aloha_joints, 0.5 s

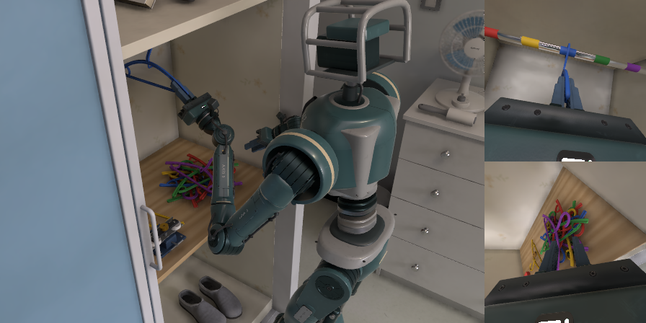R joints 13 44 -42 135 2 -71 98, 440 -159 162, 80 14 -59, -30 -75 -59, 28. L joints 30 14 -36 120 -62 -43 -115, 530 105 485, 82 -1 57, -1 -100 0, 5. Torso joints 460. Base. Camera -388 1064 1084, 48 -68 -55, -82 -57 -1
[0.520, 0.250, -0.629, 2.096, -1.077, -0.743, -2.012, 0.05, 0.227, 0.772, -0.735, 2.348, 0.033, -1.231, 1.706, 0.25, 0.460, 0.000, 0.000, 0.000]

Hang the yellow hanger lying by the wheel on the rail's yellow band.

[0.521, 0.251, -0.627, 2.095, -1.076, -0.742, -2.010, 0.22, 0.227, 0.771, -0.736, 2.348, 0.032, -1.231, 1.707, 0.25, 0.460, 0.000, 0.000, 0.000]
